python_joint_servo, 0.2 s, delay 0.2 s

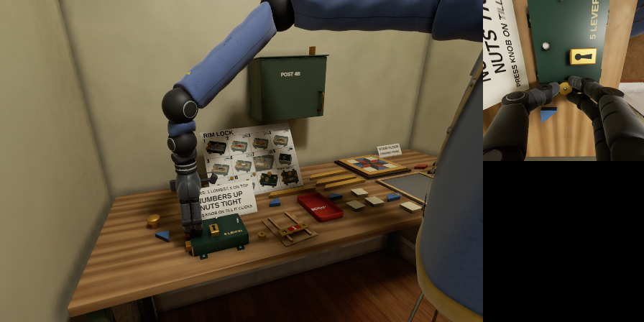R joints 103 5 -127 98 -53 7 37, 710 85 62, 1 -1 -100, -81 59 -1, 11, tips 0 -18 176, 15 17 177, -15 16 177. Torso joints 724. Base. Camera 160 427 484, 66 -68 -34, -73 -68 -5
arm.servo_j([1.793, 0.086, -2.217, 1.706, -0.932, 0.128, 0.648])
arm.gripper.move(0.011)
arm.move_thumb(0.000, -0.018, 0.176)
arm.move_index(0.015, 0.017, 0.177)
arm.move_middle(-0.015, 0.016, 0.177)
torso.move(0.724)
base.move(0.000, 0.000, 0.000)

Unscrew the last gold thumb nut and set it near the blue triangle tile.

arm.servo_j([1.877, 0.015, -2.345, 1.721, -0.781, 0.188, -0.131])
arm.gripper.move(0.001)
arm.move_thumb(0.000, 0.006, 0.164)
arm.move_index(0.015, 0.000, 0.170)
arm.move_middle(-0.015, -0.002, 0.169)
